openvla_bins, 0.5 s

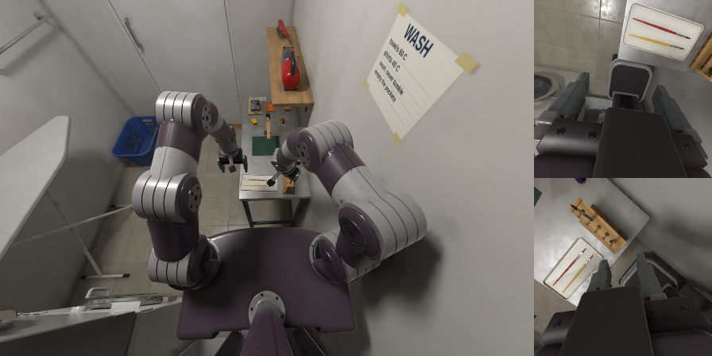R 112 -7 827, 27 27 92, 77 51 -38, 39. L -150 -42 829, 0 50 87, 100 -3 2, 94. Camera 947, 0 -50 -87

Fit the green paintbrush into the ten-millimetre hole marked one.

116 122 139 154 147 147 99 128 128 128 128 128 128 255
